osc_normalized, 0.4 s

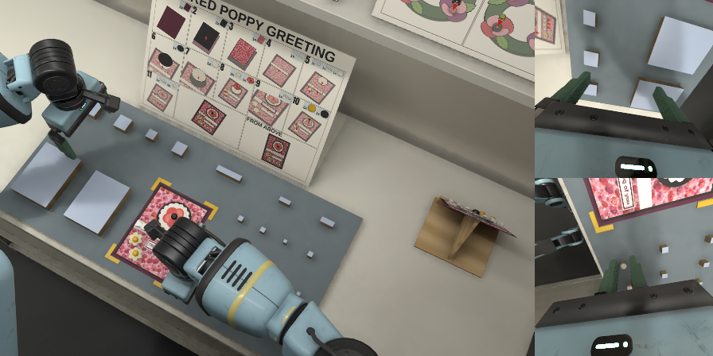R 392 -119 52, 0 0 -100, 100 1 0, 21. L 543 220 100, 0 0 -100, -100 0 0, 110. Base. Camera 211 -362 1107, 37 20 -91, 48 -88 0

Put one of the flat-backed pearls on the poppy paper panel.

[-0.021, -0.074, 0.006, 0.000, 0.000, 0.000, 0.63, 0.000, 0.000, 0.000, 0.000, 0.000, 0.000, -1.00, 0.000, 0.000, 0.000]
